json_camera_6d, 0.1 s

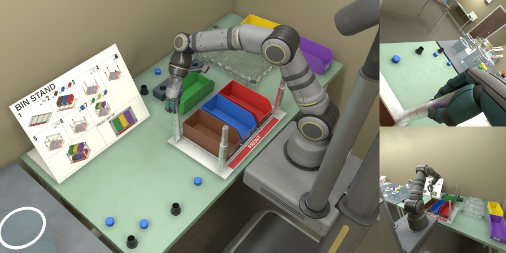R -50 -59 1362, -1 67 75, -44 67 -60, 12, tips 13 23 105, 17 49 105, 4 46 106. Base. Camera 1146, 1 -67 -74
{"arm": {"position": [-0.050, -0.059, 1.362], "rotation": [0.896, 0.335, -0.290, -0.443, 0.665, -0.601], "gripper": 0.012, "thumb": [0.013, 0.023, 0.105], "index": [0.017, 0.049, 0.105], "middle": [0.004, 0.046, 0.106]}, "base": [0.000, 0.000, 0.000]}

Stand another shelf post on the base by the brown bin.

{"arm": {"position": [-0.050, -0.057, 1.365], "rotation": [0.896, 0.336, -0.289, -0.443, 0.666, -0.600], "gripper": 0.000, "thumb": [0.014, 0.035, 0.102], "index": [0.017, 0.042, 0.103], "middle": [0.004, 0.040, 0.103]}, "base": [0.000, 0.000, 0.000]}
